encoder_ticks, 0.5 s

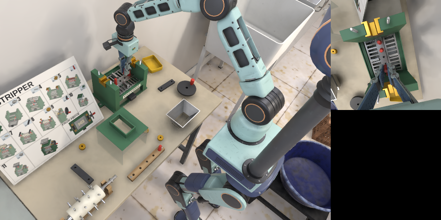R joints 4 43 18 83 -15 57 -72, 598 82 887, 0 0 -100, 100 0 0, 11. Torso joints 319. Base. Camera -7 683 1749, 31 -52 -80, -75 -64 13
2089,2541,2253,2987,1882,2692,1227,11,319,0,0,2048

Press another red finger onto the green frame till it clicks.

2087,2548,2252,2990,1880,2682,1229,0,319,0,0,2048
